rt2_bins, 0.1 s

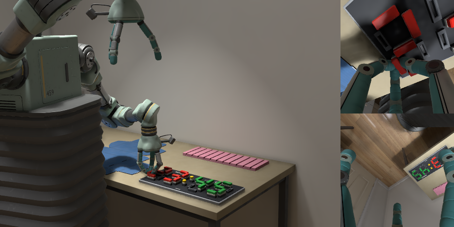R 384 -66 506, 0 0 -100, 0 100 0, 142, tips 0 -82 147, 71 41 147, -71 41 147. L 264 324 33, 0 0 -100, 93 -37 0, 5, tips 0 13 144, 4 -8 143, -5 -8 143. Base. Camera 898 -1108 590, -35 91 -21, 94 35 -3

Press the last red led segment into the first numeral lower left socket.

0 128 128 128 128 128 128 0 128 128 128 128 128 128 128 128 128 128 128 129 128 128 128 178 128 128 128 128 128 128 128 128 128 128 128 128
